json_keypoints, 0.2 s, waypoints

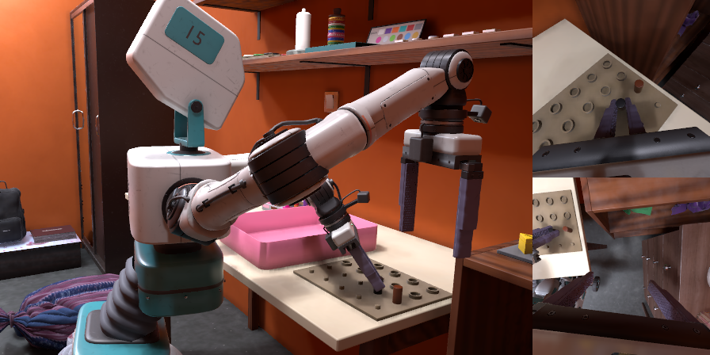R 389 -470 246, 0 0 -100, 0 -100 0, 128. L 486 -166 34, 52 -24 -82, -42 -91 0, 20. Base. Camera -87 -1075 463, 30 94 -17, 95 -30 2
{"right": {"points": [389.5, -470.1, 366.2, 389.6, -396.0, 246.2, 389.4, -544.0, 246.1]}, "left": {"points": [423.6, -136.8, 132.4, 477.5, -183.9, 34.1, 494.4, -147.9, 34.1]}, "base": [0.0, 0.0, 0.000]}

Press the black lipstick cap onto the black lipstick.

{"left": {"points": [423.6, -136.9, 134.4, 481.7, -174.9, 36.1, 490.2, -156.8, 36.1]}, "base": [0.2, 0.0, 0.000]}
